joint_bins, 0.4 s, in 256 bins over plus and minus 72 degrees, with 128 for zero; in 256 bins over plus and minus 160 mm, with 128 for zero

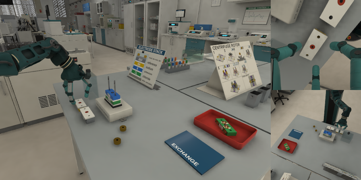R joints -49 14 82 -29 -68 -130, 398 290 56, 0 0 -100, -100 -6 0, 70, tips 0 -44 152, 38 22 153, -37 22 153. Torso joints 835. Base. Camera 328 -419 385, 44 80 -41, 88 -48 0

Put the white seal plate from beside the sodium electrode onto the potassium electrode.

128 128 119 126 137 133 121 128 128 128 128 128 128 128 128 128 128 128 128 128
